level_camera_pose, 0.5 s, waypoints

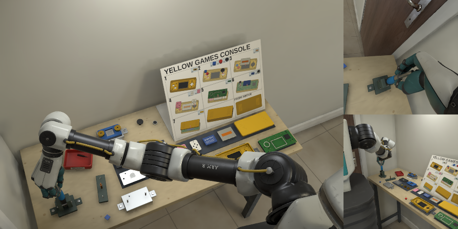R -317 1054 482, 0 100 0, -32 0 -95, 9, tips 15 34 124, 24 59 125, 6 59 125, -10 40 62, -21 40 56. Base. Camera 1993, 3 80 60, 100 -4 0
R421763371500600500468500405009t500500500i500500500m500500500r500500500l500500500 B500500500

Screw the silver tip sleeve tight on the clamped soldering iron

R421763371500600500413500450000t502515495i499492498m500493497r500500496l500501496
